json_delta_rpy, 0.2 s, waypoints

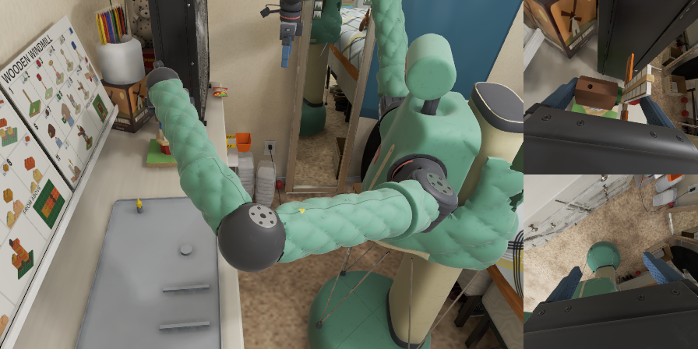R 493 -227 1238, 0 0 -100, 0 -100 0, 110. L 806 50 1144, 20 -68 -71, -96 -29 0, 106. Base. Camera 404 1045 1714, 9 -79 -61, -99 -15 5

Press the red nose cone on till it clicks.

{"right": {"position": {"x": 0.2, "y": 0.4, "z": -0.1}, "rotation": {"roll": 0.0, "pitch": -0.1, "yaw": 0.0}}, "left": {"position": {"x": 0.5, "y": 0.1, "z": -0.7}, "rotation": {"roll": 0.3, "pitch": -0.6, "yaw": 0.5}, "grip": 1.00}}
